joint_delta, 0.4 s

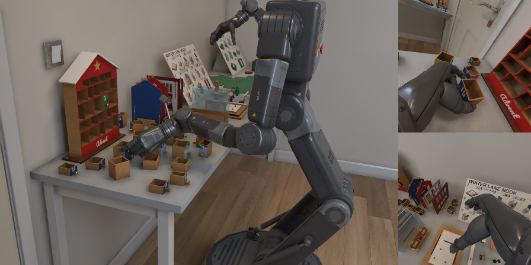R joints 3 61 34 99 90 -89 11, 381 -461 338, 0 50 -86, 100 0 0, 96, tips 15 -12 123, 21 106 124, 4 106 125, -13 107 122, -28 104 102. L joints 0 19 -23 99 -46 -68 148, 478 301 57, 85 -1 -53, -1 -100 0, 42, tips 15 -7 125, 16 -85 126, 7 -43 74, -10 -40 66, -22 -39 60. Torso joints 376. Base. Camera -179 1388 587, 32 -88 -35, -94 -35 3

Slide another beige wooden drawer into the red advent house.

R500500500500500500500500 L504505490494500494512495t500499500i500507500m500500500r500500500l501500499 B500500500
